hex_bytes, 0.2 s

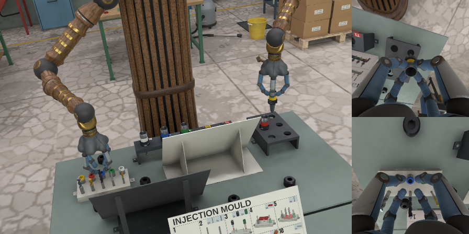R -434 972 1197, 1 100 0, 85 -1 -53, 40, tips 0 -30 179, 30 0 179, 0 30 179, -30 0 179. L 392 851 1513, 1 100 0, 27 0 96, 27, tips 0 25 177, 23 0 177, 0 -22 175, -23 0 176. Base. Camera 1884, -5 53 85, 100 10 0

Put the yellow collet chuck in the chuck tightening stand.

800800800800800800CB580080080080080080080080080080080080096972B6848077F786EEFF800800800800800800800800800800800800800800800
